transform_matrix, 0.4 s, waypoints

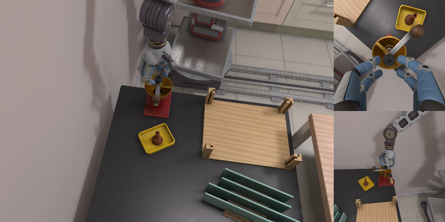R 819 -76 187, 0 1 -100, 83 -56 0, 34, tips 18 -25 147, 18 25 147, -18 24 146, -18 -24 147. Base. Camera 1398 95 929, -52 -11 -85, -29 96 6
matrix: 0.560 0.828 0.005 0.819 0.828 -0.560 0.007 -0.076 0.009 0.000 -1.000 0.187; gripper: 0.034; thumb: 0.018 -0.025 0.147; index: 0.018 0.025 0.147; middle: -0.018 0.024 0.146; ring: -0.018 -0.024 0.147
base: 0.000 0.000 0.000

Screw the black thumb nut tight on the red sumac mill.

matrix: -0.367 0.930 0.004 0.836 0.930 0.367 0.011 -0.078 0.009 0.008 -1.000 0.187; gripper: 0.035; thumb: 0.018 -0.026 0.147; index: 0.018 0.026 0.147; ring: -0.018 -0.025 0.147
